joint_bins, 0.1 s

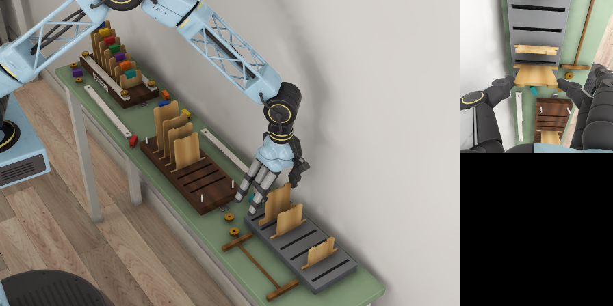R joints 23 47 -16 87 16 47 131, 687 -424 142, 1 0 -100, -100 -7 -1, 76, tips 0 -51 176, 30 109 169, 0 48 177, -30 109 170. Torso joints 568. Base. Camera -60 -1420 1284, 40 66 -63, 86 -51 0

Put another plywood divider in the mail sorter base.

123 121 127 138 128 124 130 103 128 128 128 128 126 129 128 128 128 128 127 129 128 128 128 128
